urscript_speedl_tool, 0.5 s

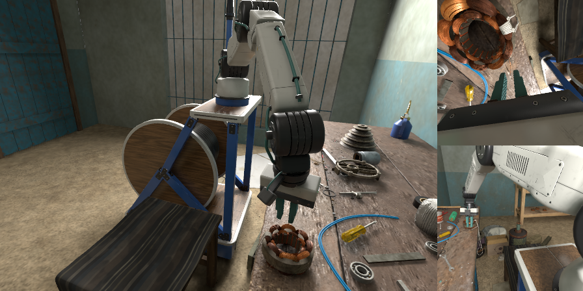R 166 346 432, 12 97 21, -86 0 51, 16. Camera 1074, 1 38 93, 100 -3 0

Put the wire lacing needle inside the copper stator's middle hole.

speedl(in_tool([0.004, 0.002, 0.009, 0.00, 0.00, 0.00]), a=5)
rq_move(219)
